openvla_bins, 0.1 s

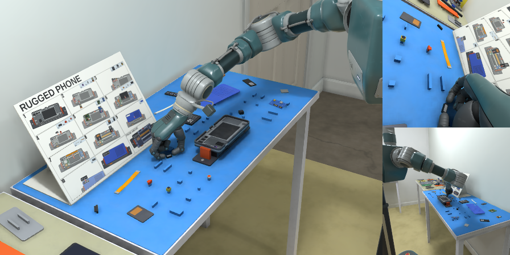R -65 85 1453, 2 86 50, -89 25 -39, 10, tips 18 29 107, 18 65 108, 7 44 74, -10 40 66, -21 39 60. Base. Camera 799, -3 -86 -50

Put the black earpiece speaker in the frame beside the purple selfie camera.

128 129 127 128 128 128 27 128 128 128 128 128 128 128 128 128 128 128 128 128 128 128 128 128 128
